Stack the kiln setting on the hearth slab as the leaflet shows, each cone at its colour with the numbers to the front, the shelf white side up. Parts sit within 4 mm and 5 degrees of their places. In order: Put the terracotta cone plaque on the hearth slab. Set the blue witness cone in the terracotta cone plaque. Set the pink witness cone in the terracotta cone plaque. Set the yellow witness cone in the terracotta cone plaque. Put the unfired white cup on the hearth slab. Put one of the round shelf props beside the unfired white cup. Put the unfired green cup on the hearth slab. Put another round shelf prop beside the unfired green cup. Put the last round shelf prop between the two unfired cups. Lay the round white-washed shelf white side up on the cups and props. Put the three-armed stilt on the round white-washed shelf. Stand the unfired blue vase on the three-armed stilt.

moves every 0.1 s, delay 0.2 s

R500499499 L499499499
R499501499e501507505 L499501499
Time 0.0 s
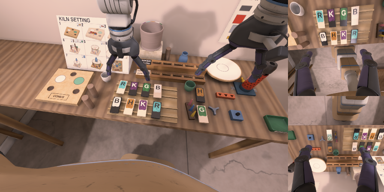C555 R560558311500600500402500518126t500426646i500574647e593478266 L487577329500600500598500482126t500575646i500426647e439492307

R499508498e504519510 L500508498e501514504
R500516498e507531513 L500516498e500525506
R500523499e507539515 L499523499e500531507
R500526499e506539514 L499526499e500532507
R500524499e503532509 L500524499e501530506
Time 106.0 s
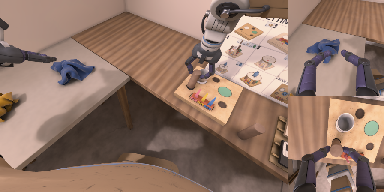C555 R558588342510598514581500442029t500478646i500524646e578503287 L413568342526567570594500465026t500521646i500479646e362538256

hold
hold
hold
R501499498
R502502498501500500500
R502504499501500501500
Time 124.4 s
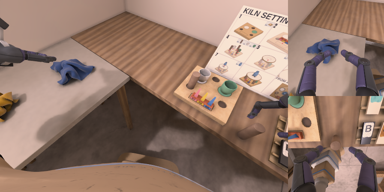C555 R598586285500600500572500431070t500456646i500543646e633502247 L413567342526567570594500465026t500521646i500479646e362538257

hold
R500506499t500511500i500489500
R500513499t500504500i500494500
R500516499t500503500i500496500
R500514499500500500500t500505500i500495500
R500511498t500504500
R500508498t500504500
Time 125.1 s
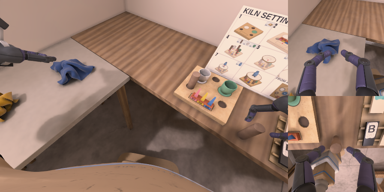C555 R598593285500600500572500430054t500465646i500535647e633505249 L413567342526567570594500465026t500521646i500479646e362538257

R500504499500500500500t500503499i500496499
Rt500507499i500491499
Rt500501500i500500501
Ri500502501
hold
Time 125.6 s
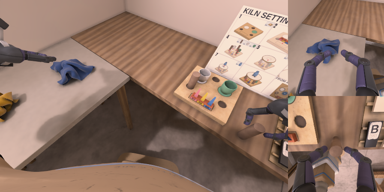C555 R598595285500600500572500430041t500470645i500528646e633506250 L413567342526567570594500465026t500521646i500479646e362538257

hold
Rt500499500
hold
Rt500505500i500494500
Rt500505500
R500500499t500505500
Rt500505500i500494500
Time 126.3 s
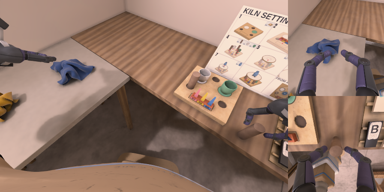C555 R598595285500600500572500430040t500471646i500528647e633506250 L413567342526567570594500465026t500521646i500479646e362538257

Rt500505500i500494500
Rt500505500i500494500
Rt500501500i500498499
Rt500503499i500494498
Rt500507498i500489496
Rt500509497i500486495
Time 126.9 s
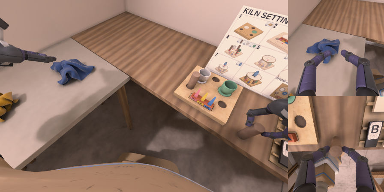C555 R598595285500600500572500430031t500476646i500523647e633506250 L413567342526567570594500465026t500521646i500479646e362538257

hold
R500498499t500509497
R500492499
R500486499
R499481502
R498479507
